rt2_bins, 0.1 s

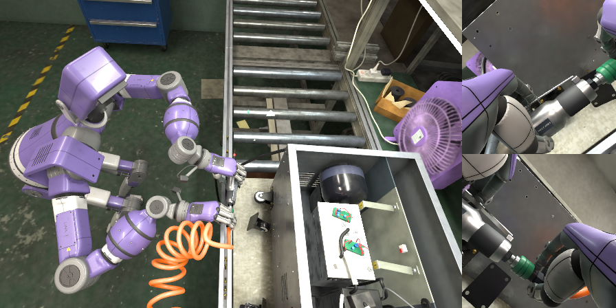R 634 -327 875, 74 -19 -64, 66 0 75, 16, tips 15 32 124, 21 62 125, 4 63 126, -13 63 122. L 645 -182 869, 34 0 -94, -94 10 -34, 34, tips 16 -22 124, 21 -71 125, 4 -71 125, -12 -71 122. Camera 599 -615 1689, 4 56 -83, 100 0 5

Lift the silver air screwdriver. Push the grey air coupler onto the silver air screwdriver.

0 128 130 128 131 123 132 106 128 124 128 128 132 128 128 131 128 128 131 128 128 128 128 128 128 128 203 128 128 128 128 128 128 128 128 128 128 128 128
